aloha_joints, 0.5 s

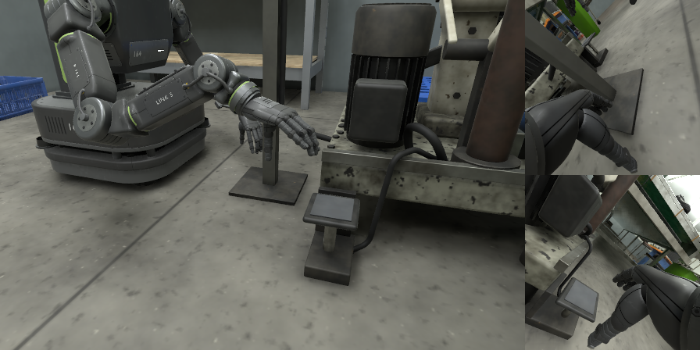R joints 30 28 -6 91 15 -63 17, 652 -349 247, 34 -6 -94, 93 -16 34, 81, tips 13 -11 103, 18 89 104, 4 90 105, -11 90 102, -24 88 86. L joints 10 30 -38 116 29 -66 1, 409 71 86, 0 0 -100, -71 71 0, 81, tips 13 10 103, 18 -89 104, 3 -90 105, -11 -90 102, -24 -88 86. Torso joints 30. Camera 779 -919 473, -28 86 -43, 95 31 0
[0.167, 0.520, -0.671, 2.030, 0.508, -1.150, 0.025, 1.00, 0.013, 0.010, 0.103, 0.018, -0.089, 0.104, 0.003, -0.090, 0.105, -0.011, -0.090, 0.102, -0.024, -0.088, 0.086, 0.522, 0.489, -0.109, 1.587, 0.266, -1.093, 0.289, 1.00, 0.013, -0.011, 0.103, 0.018, 0.089, 0.104, 0.004, 0.090, 0.105, -0.011, 0.090, 0.102, -0.024, 0.088, 0.086, 0.030]

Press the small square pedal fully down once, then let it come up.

done
